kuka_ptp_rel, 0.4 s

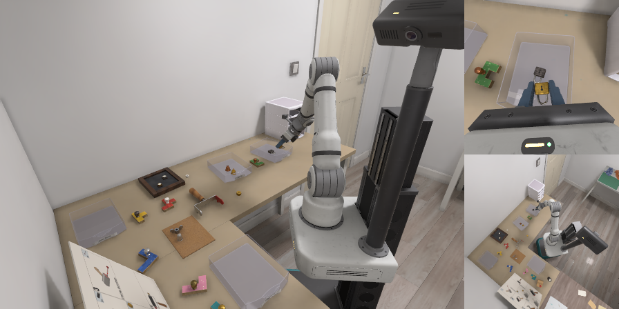R joints 89 27 116 -116 -36 -114, 182 -529 863, 53 -28 -80, -48 -88 -1, 29. Torso joints 403. Base. Camera 299 794 1489, 10 -88 -46, -99 -10 -4

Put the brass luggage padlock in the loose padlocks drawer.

PTP_REL {A1 0.10, A2 3.96, A3 0.58, A4 6.00, A5 1.54, A6 -7.37}
GRIP(42.2)
